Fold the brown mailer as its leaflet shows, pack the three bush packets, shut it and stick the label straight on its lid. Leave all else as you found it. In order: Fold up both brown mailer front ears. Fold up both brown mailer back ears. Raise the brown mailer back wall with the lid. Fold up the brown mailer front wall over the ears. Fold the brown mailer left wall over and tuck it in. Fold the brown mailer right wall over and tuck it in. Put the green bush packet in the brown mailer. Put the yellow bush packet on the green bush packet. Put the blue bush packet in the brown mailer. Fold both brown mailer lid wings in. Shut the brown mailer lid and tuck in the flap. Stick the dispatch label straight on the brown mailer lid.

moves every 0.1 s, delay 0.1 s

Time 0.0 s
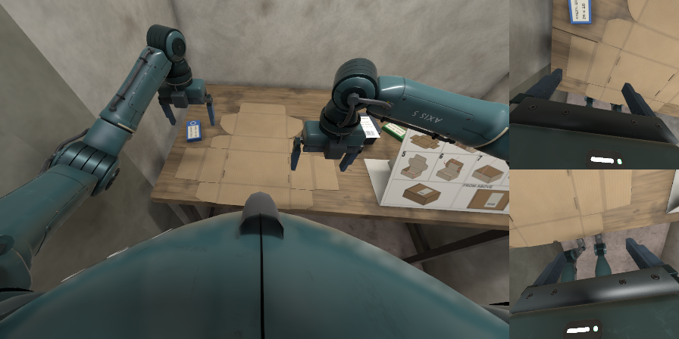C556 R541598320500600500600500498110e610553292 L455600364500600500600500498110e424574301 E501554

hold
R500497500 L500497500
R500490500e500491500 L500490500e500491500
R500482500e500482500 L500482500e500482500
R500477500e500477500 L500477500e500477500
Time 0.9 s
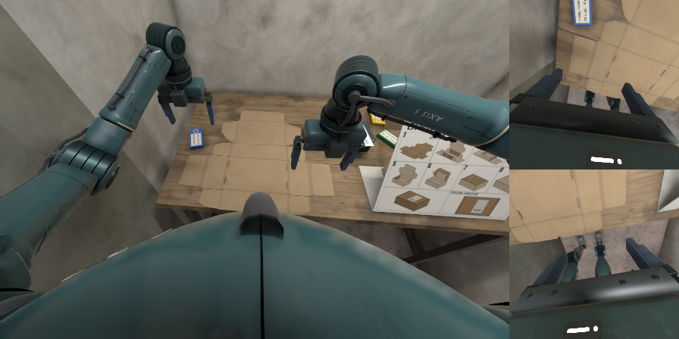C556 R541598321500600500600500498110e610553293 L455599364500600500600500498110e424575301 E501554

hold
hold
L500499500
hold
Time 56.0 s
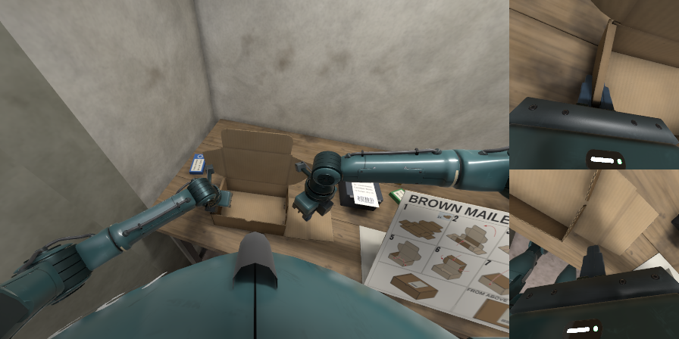C549 R542635319500600499584501554000e607554295 L471654348508589545598500482009e412598272 E500548

R508502480500533500500e512504488 L483500500500511500500
R508502479499533500500e512505487 L485500500500510500500
R508502480499533499500e511505488 L488500500500509501500
R508502480500533499500e510505488 L490500501500507500500
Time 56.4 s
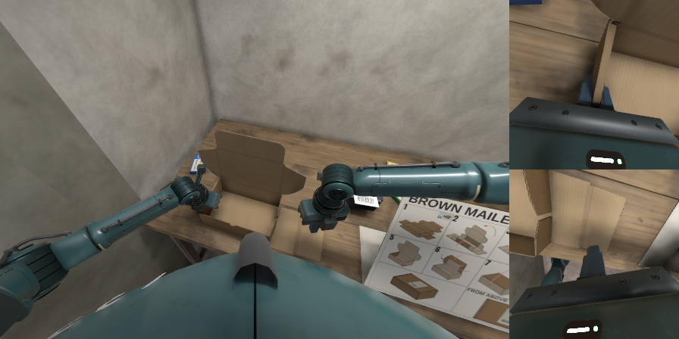C549 R545635310500600498600501508000e613555290 L464654348515589543594500466009e404594270 E500548

R508502479500532499500 L493501500500504500500
R507502481499530500500
R505502488499519500500 L500500500
R502501496500507500500
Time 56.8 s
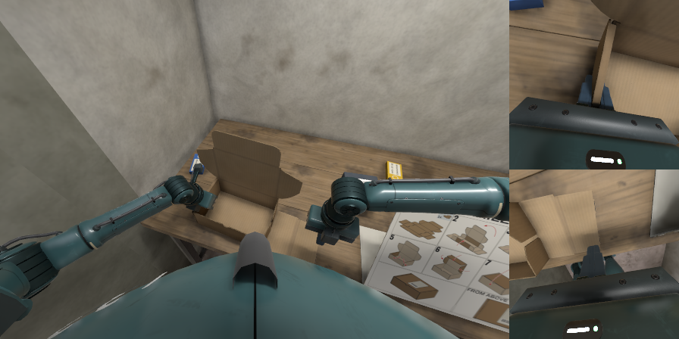C549 R548636302500600498593500464000e617557285 L462653348518589542592500462009e402592270 E500548

hold
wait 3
R500500500
R500500499
hold
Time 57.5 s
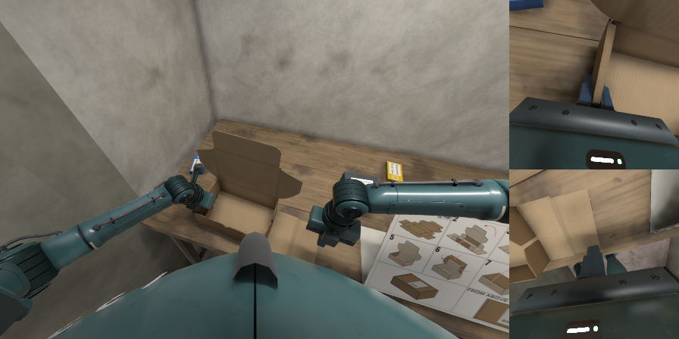C549 R548636302500600499592500462000e618557284 L462653348518589542592500462009e402592270 E500548

hold
hold
R512517504 L500504500
R523534508 L500508501500499500500
R523544507500499500500
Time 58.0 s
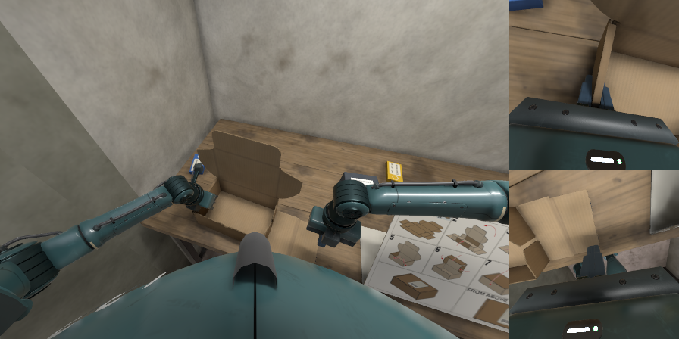C549 R550638302500600499592500462000e619558283 L462654348518589542592500462009e402592270 E500548

R516545505e497512498
R507534504 L500508500
R503520502
R500511500
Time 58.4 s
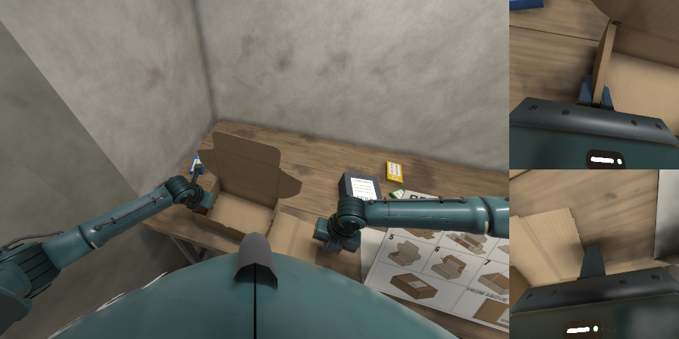C549 R557656305500600498593500463000e618563281 L462654348517589542593500462009e402592270 E500548

R500507500
R500504501
hold
hold
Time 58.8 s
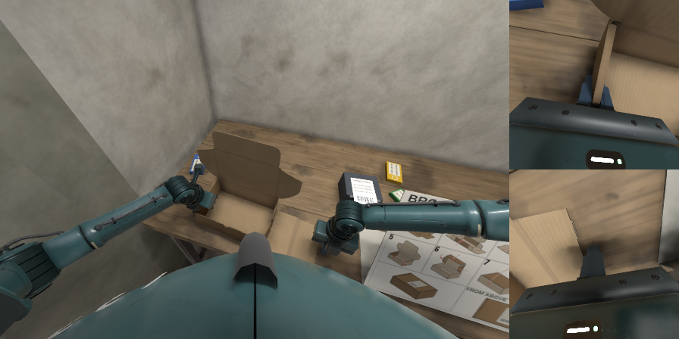C549 R557659305500600499593500463000e617565282 L462654349517589542593500462009e402592271 E500548

R494503503
R490501505
R488501506
R493501503
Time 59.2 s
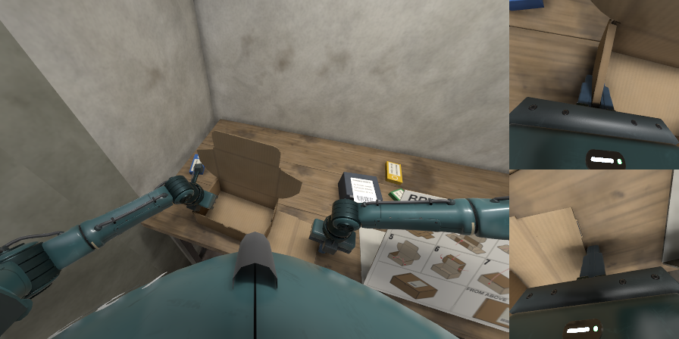C549 R555659306500600499593499462000e616565283 L462654348517589542593500462009e402592271 E500548

R496497502501500503500
R497493502503500507500
R496490503505500512500
R495488504507500516500
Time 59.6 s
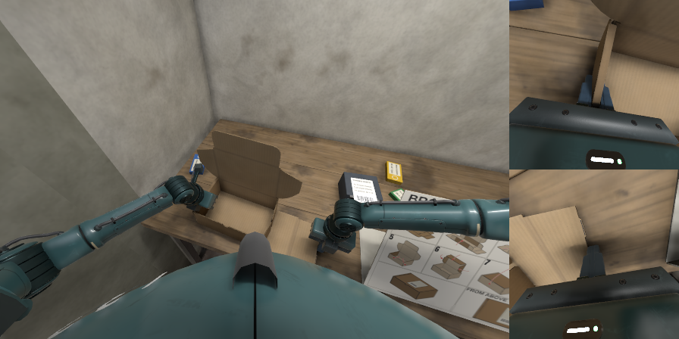C549 R554657306494600501592506462000e617565282 L462654348517589542593500462009e402592270 E500548

R493486505508500518500
R490484505508500519500
R487484506508500519500
R484485508507500518500
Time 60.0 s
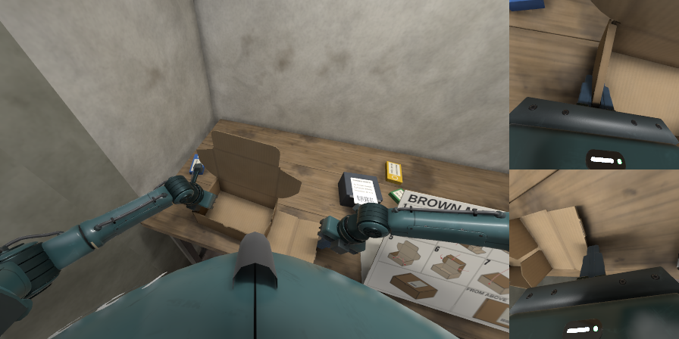C549 R552652307469594511587533464000e625561272 L461654349517589543593500462009e402592271 E500548

R481485509506500513500
R478487510504500508500
R476494510
R477501510500500500500e488508519
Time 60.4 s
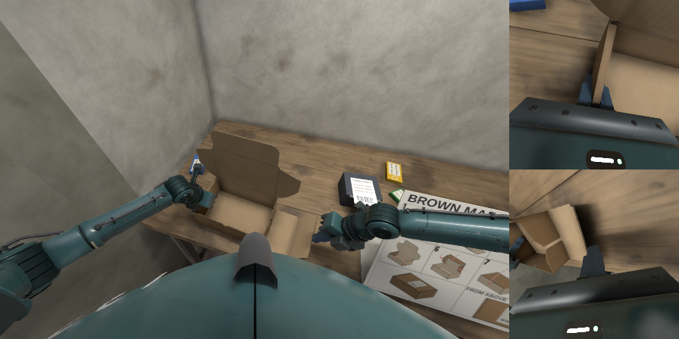C549 R545646310455587518581549467000e628559268 L461654349517589543593501462009e402592271 E500548

R484503508498500498500
R487501507498500497514
R486492507498500496500
R483481509499500497528
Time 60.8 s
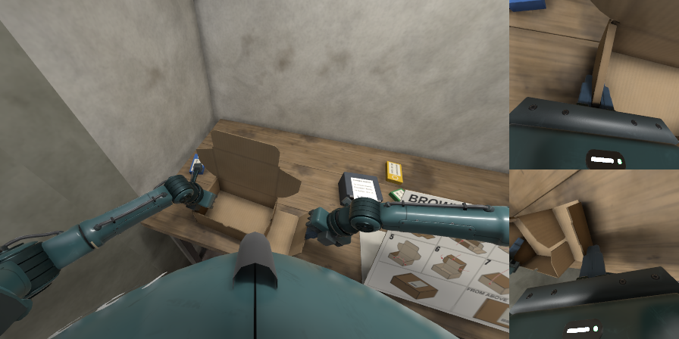C549 R539646312458590515583545466003e623562275 L461653349517589543593501462009e402592271 E500548

R481480509499500498500
R479482510500500499525
R478486511500500501500
R478489511501500502521
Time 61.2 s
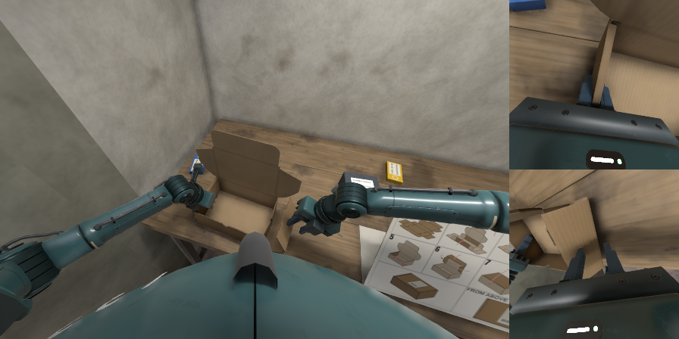C549 R531638316461591515584542465040e619562281 L461653349517589543593501463009e402592271 E500548

R479491510501500503500
R480494510502500504515
R483499508502500505500
R486505507502500504500
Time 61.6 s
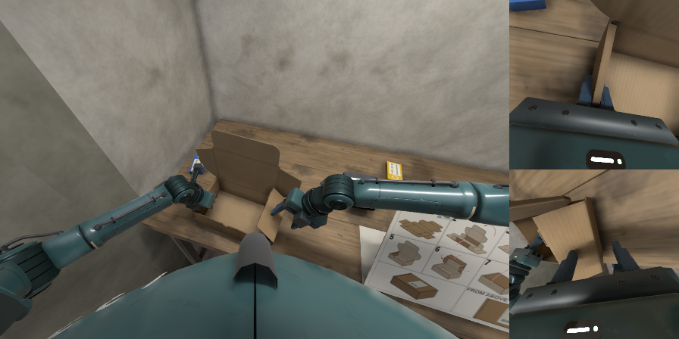C549 R522635319456588517582547466066e614563286 L461653349517589543593501463009e402592270 E500548

R486509507
R484510507500500501500e486506511
R483507508
R483504508
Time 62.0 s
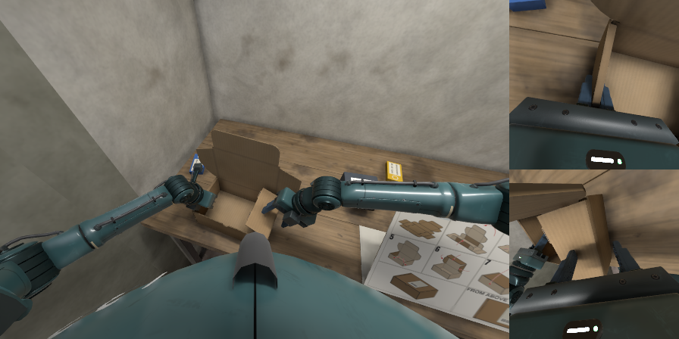C549 R515637322453587518580550467066e610566289 L461653349517589543593501463009e402592271 E500548

R485502507
R488502506499500498497
R492505504496500493500
R495508502494500487497
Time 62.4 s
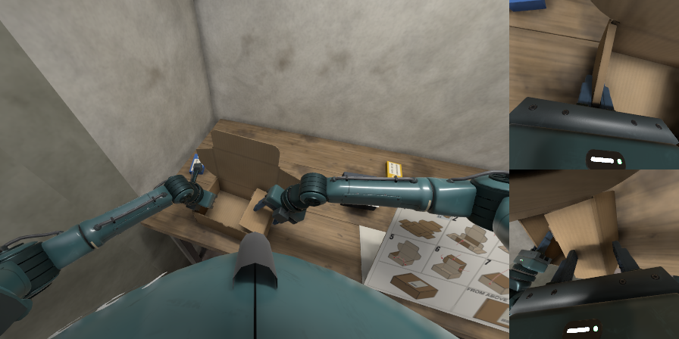C549 R509638325455588517581548467063e604568293 L461653349517589543593501463009e402592271 E500548

R498511501493500483500
R499511500492500483496
R500512499492499484500
R501513499493499484492
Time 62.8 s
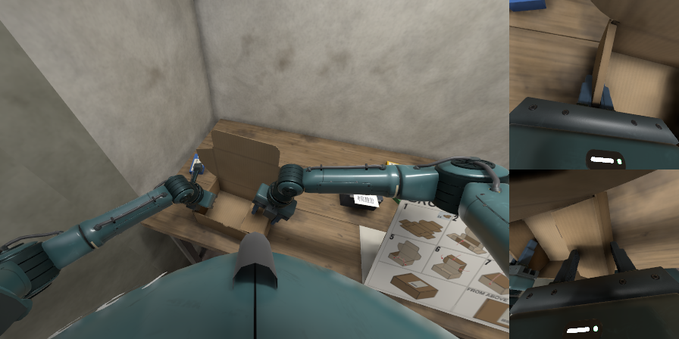C549 R509642325477597508590524463058e592567300 L461653349517589543593501463009e402592270 E500548

R502513499493500484500e470498512
R504512498494500486490e473498510
R506511498496499491485
R506508498
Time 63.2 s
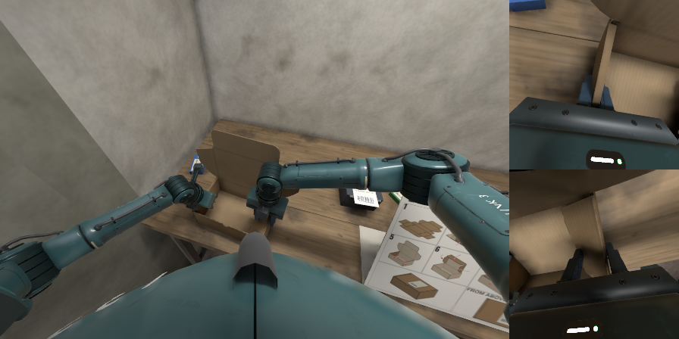C549 R510647324499600499593500462037e580567305 L461653349517589543593501463009e402592271 E500548

R504506499
hold
hold
hold
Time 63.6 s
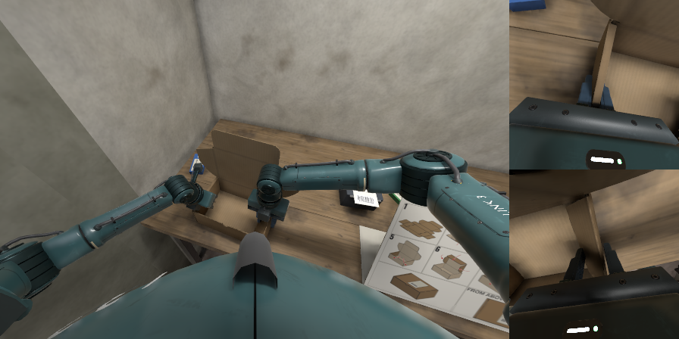C549 R512648324500600498593500463035e580567305 L461653349517589543593501462009e402592270 E500548

R502504501506501497497
R503508502512501495500
R504509503514500494500
R505509502514500493494
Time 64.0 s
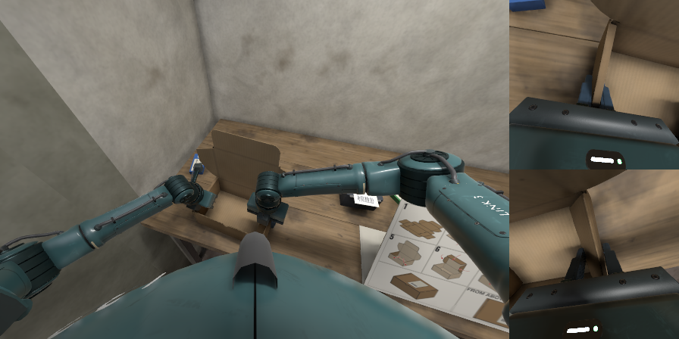C549 R512650324504599510593500462032e579568305 L462653349517589543593501462009e402592271 E500548

R506510502514500493500
R508511502514500493493
R509509502514500493500
R509506502514500493500e491503500
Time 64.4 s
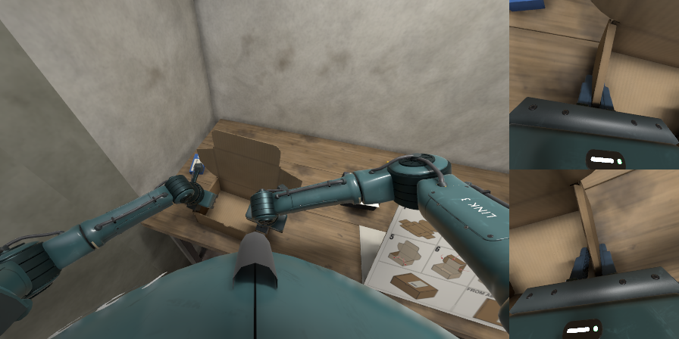C549 R514653325512594531593501462020e576570305 L462653349517589543593500463009e402592271 E500548

R507503502
R505502502503500497500
hold
R503502501500501499479
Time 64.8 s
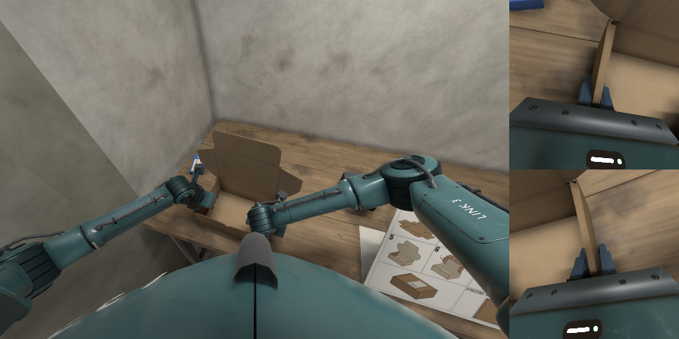C549 R515654325516590541593501463020e574571305 L462654349517589543593500463009e403592271 E500548

hold
hold
hold
hold
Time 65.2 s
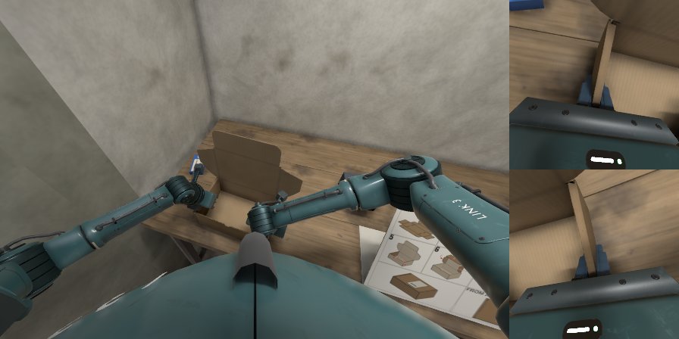C549 R515654325516590541593500463009e574571305 L462654349517589543593500463009e402592271 E500548

hold
hold
hold
hold
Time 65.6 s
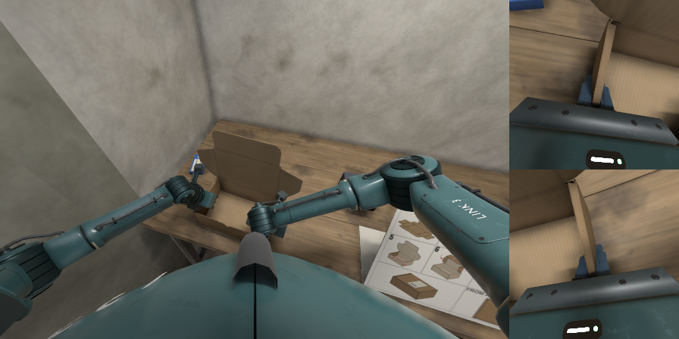C549 R515654325516590541593500463008e574571305 L462654349517589543593500463009e402592270 E500548

hold
R501506501500501500509
R501512501
R502518501
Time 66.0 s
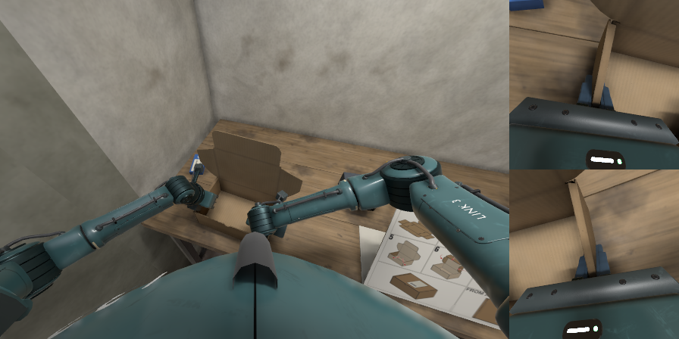C549 R515654325516590541593500463009e574571305 L462654349517589543593500463009e402592271 E500548

R502522501500500500509
R502521501500500499500
hold
hold
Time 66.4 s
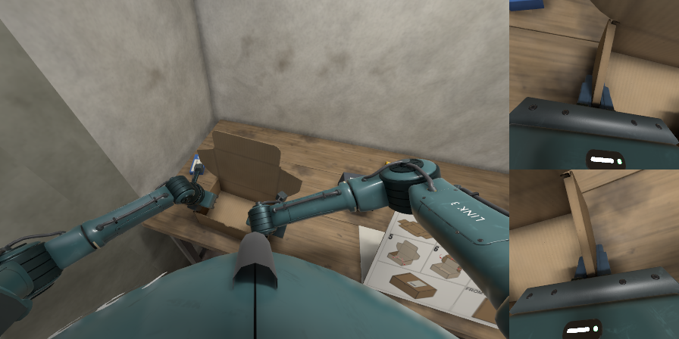C549 R515656325515591538593500463010e574572305 L462654349517589543593500463009e403592271 E500548

hold
hold
R505517501501500493513
R508517500499500487527
R510516499498500484500
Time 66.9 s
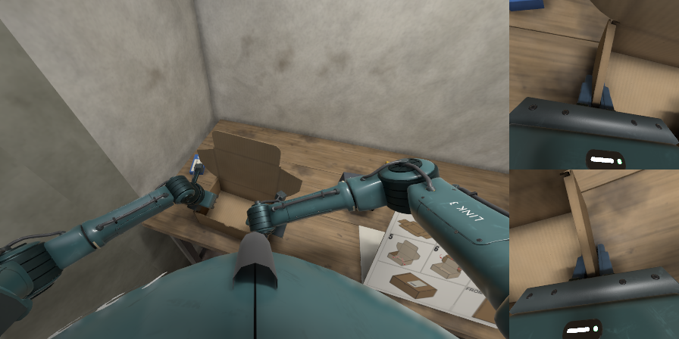C549 R516656325519591536593495463019e573572305 L462654349517589543593500463009e402592271 E500548

R510515499498500485500
R508515500500500489500
hold
hold
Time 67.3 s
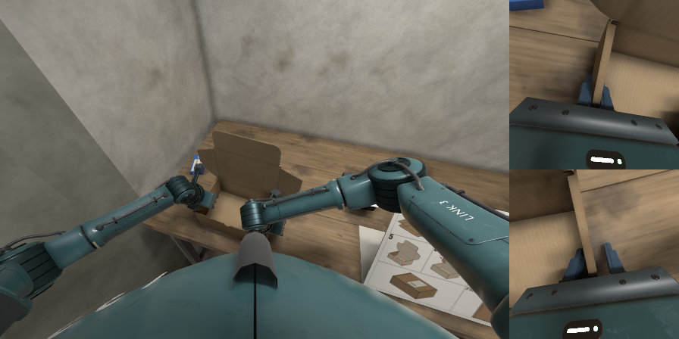C549 R517656324529590533592483465037e568572306 L462654349517589543593500463009e403592271 E500548

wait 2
R506514501e488505499
R506506501
R506498501
R505497501
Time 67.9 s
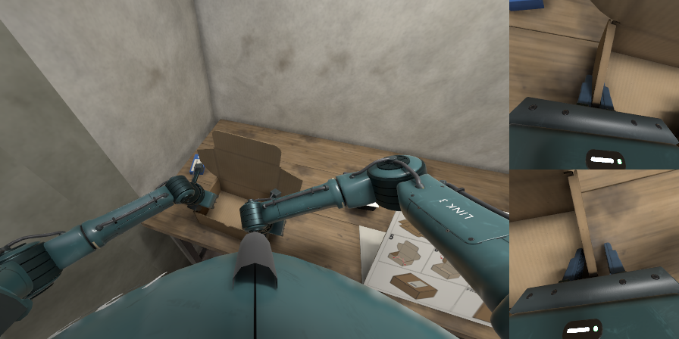C549 R518655324530590533592482465037e568571306 L462654349517589543593500463009e403592271 E500548

hold
R502500501
hold
R502498501 L499506499499501501527
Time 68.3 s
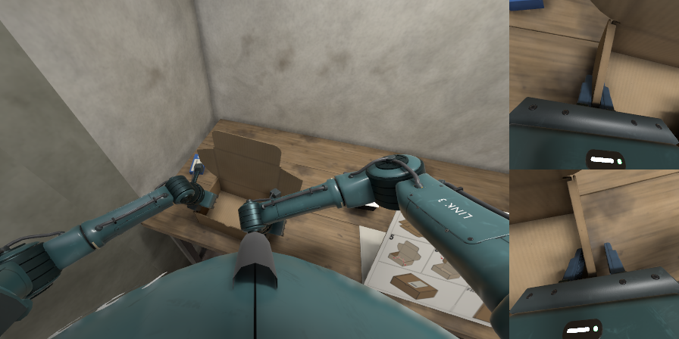C549 R519655324533588533591480464037e567571306 L462654349517589543593500463009e402592270 E500548

R501488500 L498496498
R500478499500500500500 L498484496
R495473496497501505500 L497472495496500502500
R493473494493502510500e518483504 L497471492490500504500
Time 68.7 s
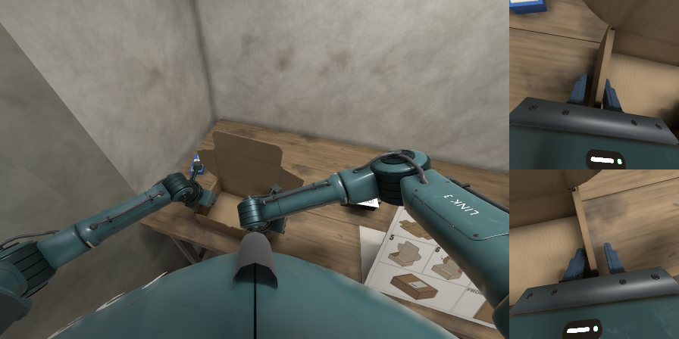C549 R518648323532589533591480464037e569569306 L462649347517590541593500462032e401591270 E500548

R491475494492501513500 L496472493488500505500
R491475495492501514500 L496472492487500505500e500485518
R491475494491502514500 L496472491487500505500
R492477494492502512500 L496474492488500505500
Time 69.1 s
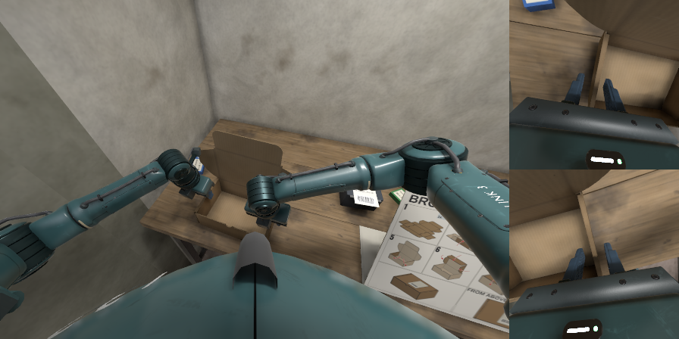C549 R515637320515597521593494463037e578562307 L460636343510596525593500462036e400585276 E500548

R495486496495501508500 L498484495492500503500
R498495499498500503500
hold
hold
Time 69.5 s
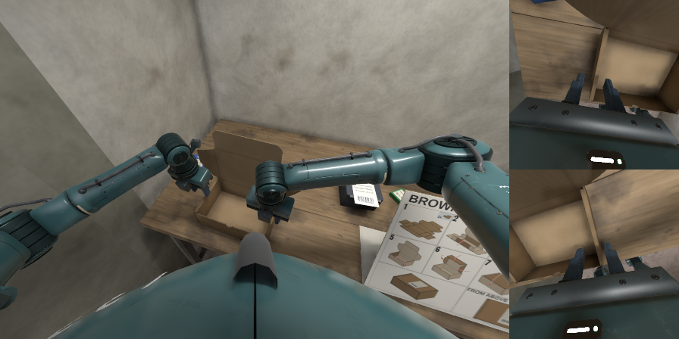C549 R513631318506599514593500462037e583560306 L459631342507598516593500462036e401582281 E500548

hold
L500500500
R500501500 B500498501
B499494504
B497487509
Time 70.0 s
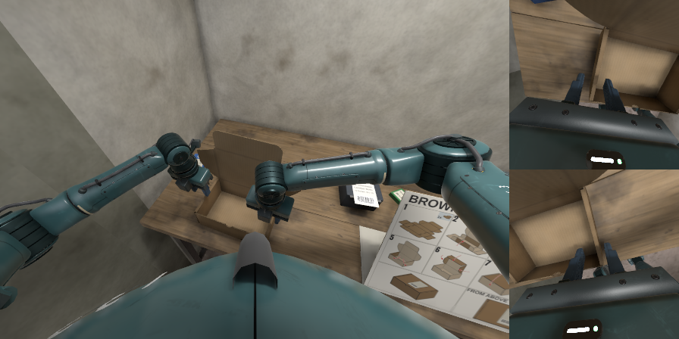C549 R513631319506599514593500462037e583560306 L459631342507598516593500462036e401582281 E500548

B495480514
B494473518
B494469520
B494467522
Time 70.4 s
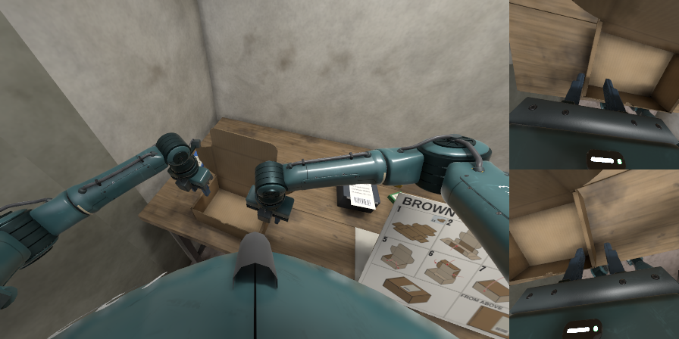C549 R513631319506599514593500462037e582560306 L459631342507598516593500462036e400582282 E500548

B494466523
B494467523
B494469521
B494472519
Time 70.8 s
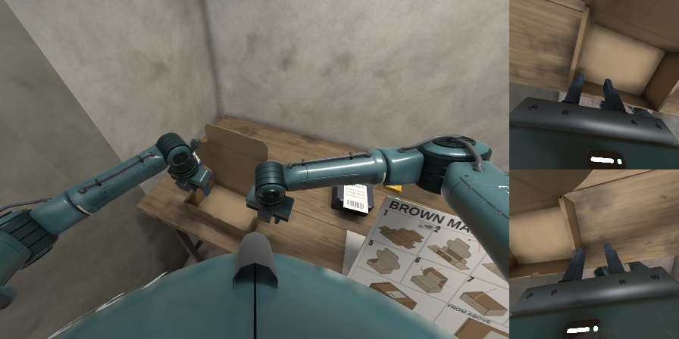C549 R513632319506599514593500462037e582560306 L459630342507598516593500462036e400582282 E500548

B495477516
B497484511
B498491506
hold
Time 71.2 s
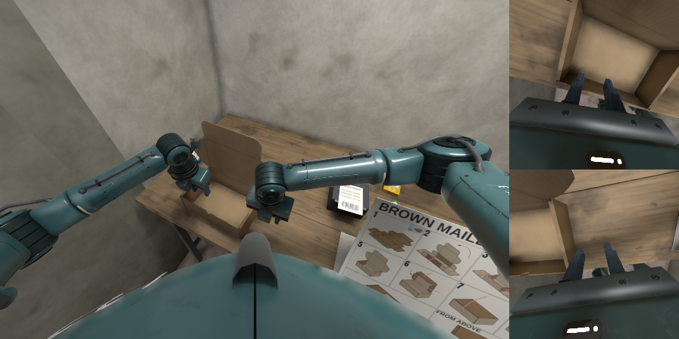C549 R513632319506599515593500462037e583560306 L459630342507598516593500462036e400582281 E500548

hold
hold
hold
hold
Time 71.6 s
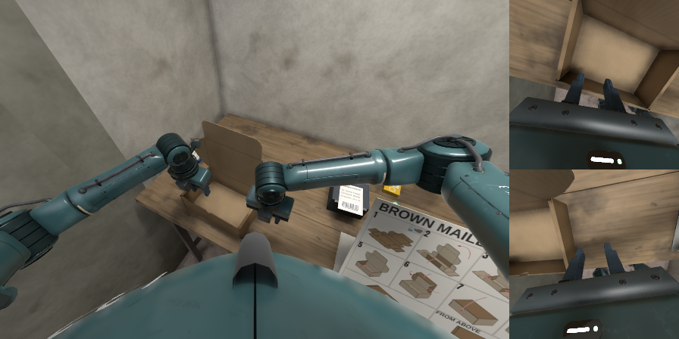C549 R513632319506599514593500462037e583560306 L459631342507598516593500462036e401582281 E500548

R519487503498497501540 L488499494500500500540
R537474506496494501540 L475498488500500500540
R546469508495493501540 L469498485500499500540
R546472509495493501539 L470499485501498500535
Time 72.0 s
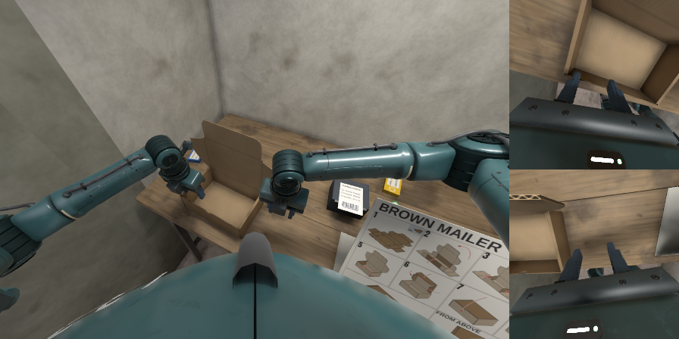C549 R523624320504599511595499468051e592556304 L452630338507598516593500462055e397581277 E500548

R547475511496493501500e540478478 L470500486501497500500
R548478512496493501500e535479477 L471500486501496500500
R550482514496493501500 L471500485501495500500
R551486515496494501500 L470500485501494500500
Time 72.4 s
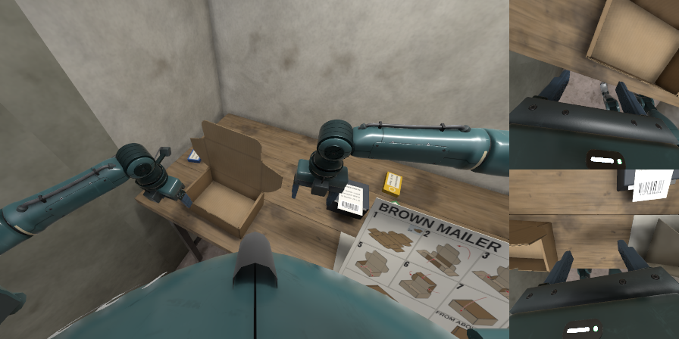C549 R544614325502600505598499478085e609547295 L440630332506598518594500467085e387577267 E500548

R552491516497493500500 L470501485501493500500
R552496517498493500500 L471501485502493499500
R552503516498493500500 L471501485502493499500
R551509515498492500500 L471501485502493500500
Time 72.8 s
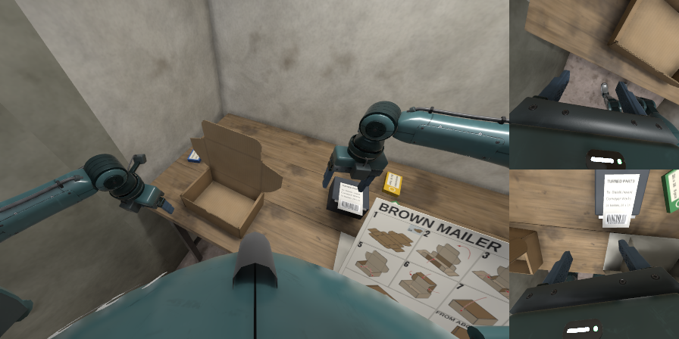C549 R566611333500600500599500488085e621544284 L427630325505598521597500477085e378570256 E500548

R551514514499492500500e511500484 L471502485501493500500
R551518511500492500500e509501486 L471502485501493500500
R550521508500492500500e508504486 L470501485502493500500
R549524505500492500500e506505489 L470500485502493500500
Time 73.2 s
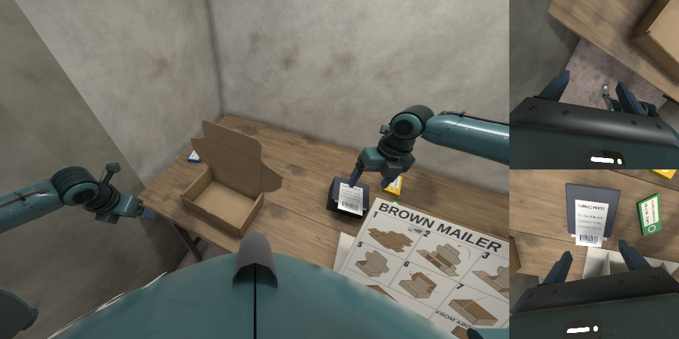C549 R588617338500600499600500500085e626545277 L414631318503597524599500488085e372560247 E500548

R549525503501492500500 L471500484501493500500
R549526500501492499500 L471500484501493500500
R549526496501492499500 L471499484501493500500
R548525493501493499500 L471499484501493500500
